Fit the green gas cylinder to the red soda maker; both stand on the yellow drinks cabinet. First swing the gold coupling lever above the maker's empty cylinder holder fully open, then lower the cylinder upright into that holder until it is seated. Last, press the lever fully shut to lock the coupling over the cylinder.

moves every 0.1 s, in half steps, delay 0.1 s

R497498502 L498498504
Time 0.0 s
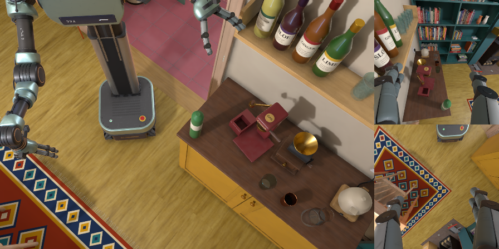C568 R357804336500600500600500510126t500425646i512574647m488574647e350772411 L538706411559550437427500431126t500575645i512426647m488426647e537714510

Lt500502499i500498499m500498499
Lt500510494i500490495m500490495
Lt500519488i500480489m500480489
Lt500523482i500475484m500475484
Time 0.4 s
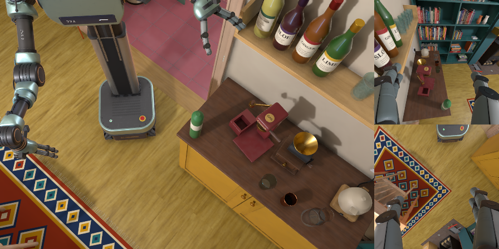C568 R357804336500600500600500510126t500425646i512574647m488574647e350772411 L538706411559550437427500431126t500580643i512421644m488421644e537714510

Lt500519485i500480486m500480486
Lt500511490
hold
hold
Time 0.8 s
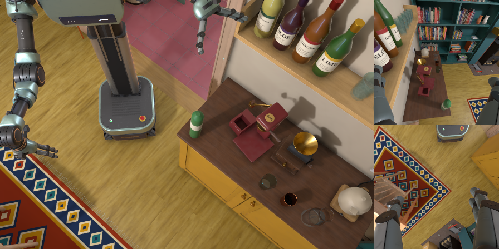C568 R357804336500600500600500510126t500425646i512574647m488574647e350772411 L538706411559550437427500431126t500601627i512399630m488399630e537714510

Lt500499501
L497494507497496502500t500491508i500510506m500510506
L497490507493490504500t500488510i500513508m500513508
R498498504 L509490499490482506500t500488510i500513508m500513508
L525494491488476510500t500487509i500511507m500511507
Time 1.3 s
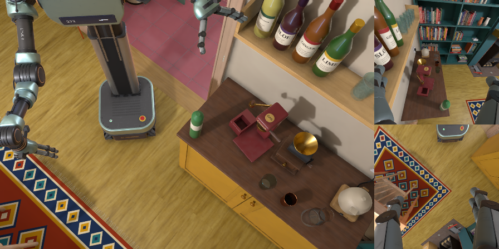C568 R357804336500600500600500510126t500425646i512574647m488574647e350772411 L538706411561550438430497429126t500595632i512405634m488405634e535710513

L542500480488474515500t500488508i500512508m500512508
L555506472487470518500t500488508i500512508m500512508
L561510468486468516500t500490506i500512507m500512507
L561512468486468516500t500491503i500512504m500512504
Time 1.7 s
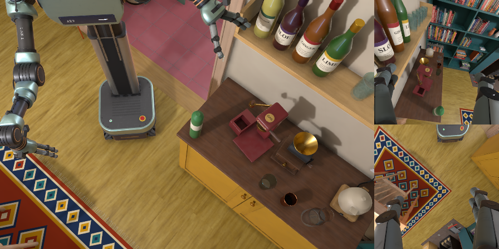C568 R357804336500600500600500510126t500425646i512574647m488574647e350772411 L547706408567551446446484418126t500581642i512418642m488418642e529697513

L557512471488470515500t500491501i500512502m500512502
L560510471488468515500t500494501i500511501m500511501
L557510471487468513500i500512500m500512500
L559510470487466513500t500498500i500512500m500512500
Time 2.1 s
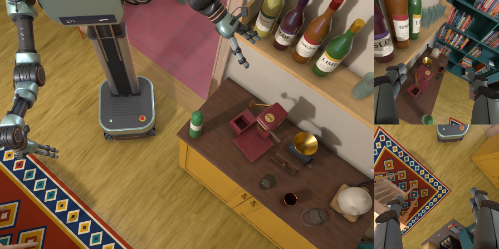C568 R357804336500600500600500510126t500425646i512574647m488574647e350772411 L561709400572555458469471409120t500570645i512433647m488433647e523686505

L557510471488466510500t500491500i500512500m500512500
L558508472489466509500t500490500i500512500m500512500
L553502476490466506500t500490500i500512500m500512500
L554496480492464505500t500491500i500512500m500512500
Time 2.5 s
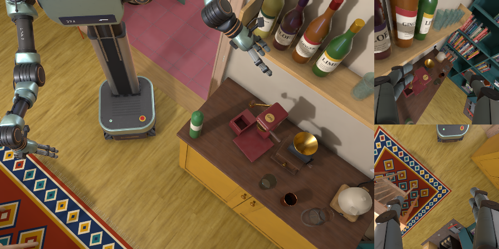C568 R357804336500600500600500510126t500425646i512574647m488574647e350772411 L574712394576558472495462408099t500563646i512447647m488447647e518678490

L545488485495468503500t500491500i500512500m500512500
L536482489497472499500t500491499i500512500m500512500
L522480493499478498500t500491500i500505500m500505500
L511484498501484497500t500490500i500505500m500505500
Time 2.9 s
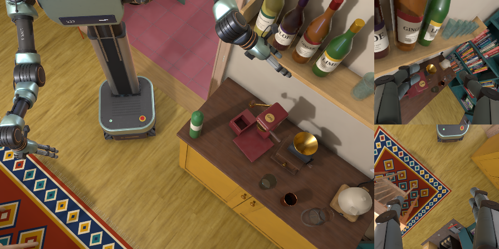C568 R357804336500600500600500510126t500425646i512574647m488574647e350772411 L584710390579560488518458411075t500552646i512461647m488461647e512677473

L501488502t500489500i500504500m500504500
Lt500490500
Lt500498500i500501500m500501500
Lt500492499i500508499m500508499
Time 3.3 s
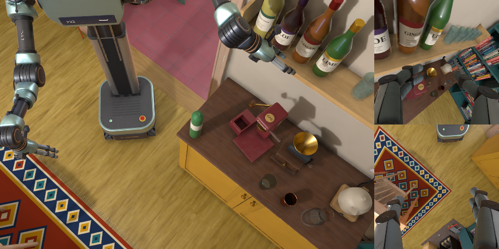C568 R357804336500600500600500510126t500425646i512574647m488574647e350772411 L586708389581559494524458412057t500541646i512466647m488466647e510677467

Lt500497500i500501500m500501500
Lt500491499i500506499m500506499
L495498503t500498500i500497500m500497500
L493496504
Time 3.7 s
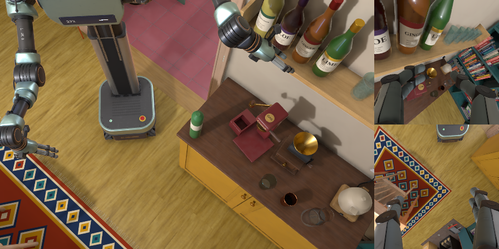C568 R357804336500600500600500510126t500425646i512574647m488574647e350772411 L586708389581559494524458412048t500535645i512470646m488470646e510677467

hold
hold
hold
hold
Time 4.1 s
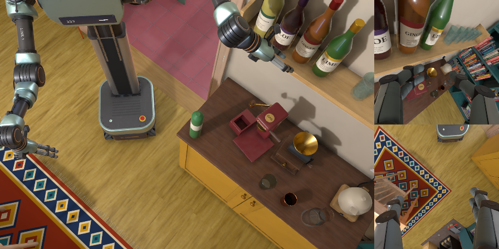C568 R357804336500600500600500510126t500425646i512574647m488574647e350772411 L586708389581559494524458412049t500534645i512467646m488467646e510677468

R497500502 L498498504
R497506502e501502497 L498504504e497508492
R498512504e501510497 L496512505e497516492
R498520504e501520497 L495520503e496526490
R499526503e501526497 L497526502e496532490
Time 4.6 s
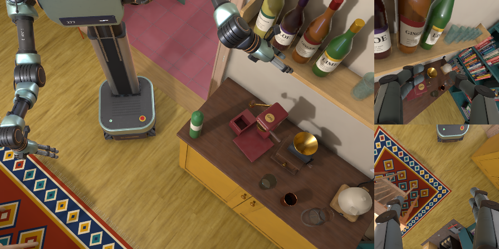C568 R357805336500600500600500510126t500425646i512574647m488574647e350774411 L586710389581559494524458412049t500534645i512467646m488467646e510678468

R498536501e501532497 L498534504e496540490
R498544501e501540497 L498542504e497544492
R498548504e500544500 L498548504e500548493
R498552504e498544501 L497552502e500546493
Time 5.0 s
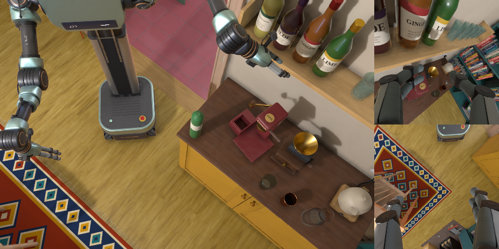C568 R357813336500600500600500510126t500425646i512574647m488574647e350782411 L586718389581559494524458412049t500534645i512467646m488467646e510686468

R498548504e500542500 L496546505e500544493
R497544502e499538498 L496542505e497544492
R497542502e501538497 L496540505e497544492
R497540502e501538497 L497540502e497544492
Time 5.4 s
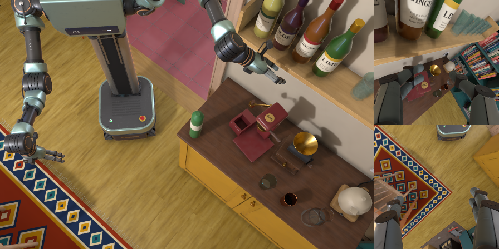C568 R357824336500600500600500510126t500425646i512574647m488574647e350792411 L586729389581559494524458412049t500534645i512467646m488467646e510696468

R498538504e501538497 L497538502e496544490
R498538504e501538497 L498538504e496544490
R499542503e501540497 L498540504e497546492
R499544503e501540497 L498542504e497546492
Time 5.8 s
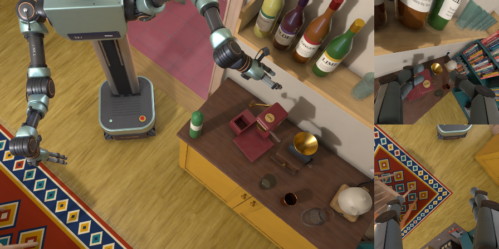C568 R357833336500600500600500510126t500425646i512574647m488574647e350801411 L586738389581559494524458412049t500534645i512467646m488467646e510705468

R498542501e501540497 L497540502e497544492
R497542502e499540498 L497542502e497544492
R497540502e499540498 L495540503e497544492
R498542504e499540498 L496542505e498546494
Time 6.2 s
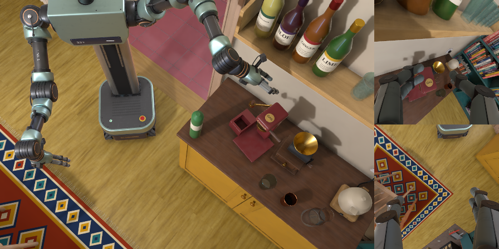C568 R357843336500600500600500510126t500425646i512574647m488574647e350810411 L586747389581559494524458412049t500534645i512467646m488467646e510714468

R498540504e501540497 L498538504e497544492
R498544504e499540498 L498542504e497546492
R498540501e501538497 L497538502e497544492
R498542501e501540497 L497540502e497546492
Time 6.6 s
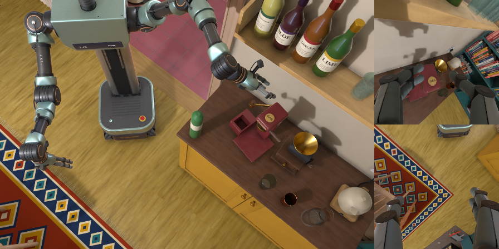C568 R357853336500600500600500510126t500425646i512574647m488574647e350822411 L586758389581559494524458412049t500534645i512467646m488467646e510726468

R498540501e501540497 L497540502e497546492
R498542504e499540498 L498542504e497546492
R498544504e500542500 L498542504e498544494
R498542504e500540500 L498542504e498544494
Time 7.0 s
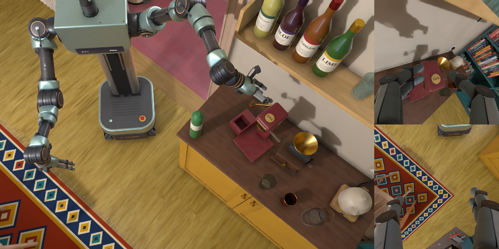C568 R357861336500600500600500510126t500425646i512574647m488574647e350829411 L586766389581559494524458412049t500534645i512467646m488467646e510733468

R498538501e501536497 L498538504e497542492
R498538501e501536497 L497536502e497542492
R498542501e499540498 L497540502e497544492
R499540503e499540498 L497540502e497544492
